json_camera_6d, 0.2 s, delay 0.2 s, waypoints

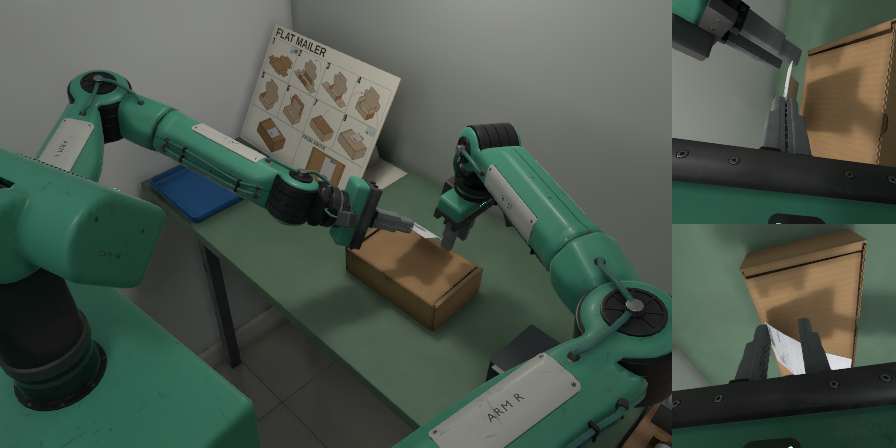R 208 24 1024, -9 66 75, -75 45 -49, 29. L 120 2 1023, 91 21 35, -33 88 33, 0. Base. Camera 826, -3 -76 -65
{"right": {"position": [0.208, 0.024, 1.024], "rotation": [0.658, 0.603, -0.450, -0.747, 0.453, -0.486], "gripper": 0.029}, "left": {"position": [0.120, 0.002, 1.023], "rotation": [0.237, 0.415, -0.879, -0.331, 0.885, 0.328], "gripper": 0.000}, "base": [0.000, 0.000, 0.000]}

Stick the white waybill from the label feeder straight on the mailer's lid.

{"right": {"position": [0.209, 0.024, 1.024], "rotation": [0.658, 0.603, -0.450, -0.747, 0.452, -0.487], "gripper": 0.029}, "left": {"position": [0.118, 0.003, 1.033], "rotation": [0.238, 0.406, -0.882, -0.335, 0.887, 0.318], "gripper": 0.000}, "base": [0.000, 0.000, 0.000]}
